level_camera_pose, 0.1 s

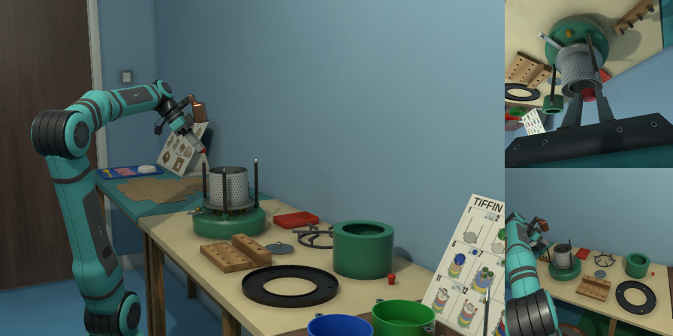R -184 332 2015, 61 79 -5, 9 -1 100, 25. Camera 614, 0 20 98, 100 2 0
R454583754561579495509499600025

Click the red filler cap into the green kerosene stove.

R450595748560579492512500599000
